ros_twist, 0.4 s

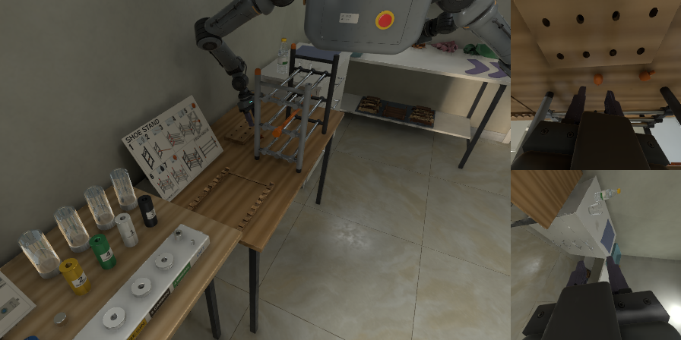R 521 -253 468, 67 55 -50, 37 34 87, 40. L 280 387 91, -12 -35 -93, 87 -49 7, 37. Base. Camera -1055 100 862, 77 16 -62, 21 -98 0

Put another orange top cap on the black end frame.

right_twist: {linear: {x: 0.000, y: 0.000, z: 0.000}, angular: {x: 0.00, y: 0.00, z: 0.00}}
right_gripper: {position: 0.040}
left_twist: {linear: {x: 0.016, y: -0.018, z: -0.053}, angular: {x: 0.09, y: 0.10, z: 0.21}}
left_gripper: {position: 0.037}
cmd_vel: {linear: {x: 0.000, y: 0.000}, angular: {z: 0.000}}
